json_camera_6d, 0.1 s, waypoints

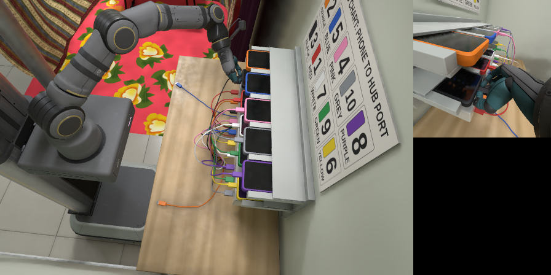R 116 -199 874, 56 48 67, -15 86 -49, 5, tips 13 27 90, 15 50 93, 6 38 53. Base. Camera 832, 4 -46 -89
{"arm": {"position": [0.116, -0.199, 0.874], "rotation": [0.813, -0.175, -0.555, -0.147, 0.861, -0.487], "gripper": 0.005, "thumb": [0.013, 0.027, 0.090], "index": [0.015, 0.050, 0.093], "middle": [0.006, 0.038, 0.053]}, "base": [0.000, 0.000, 0.000]}

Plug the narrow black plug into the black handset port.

{"arm": {"position": [0.114, -0.201, 0.869], "rotation": [0.813, -0.178, -0.554, -0.143, 0.862, -0.487], "gripper": 0.010, "thumb": [0.013, 0.023, 0.091], "index": [0.015, 0.053, 0.093], "middle": [0.006, 0.037, 0.053]}, "base": [0.001, 0.000, 0.000]}
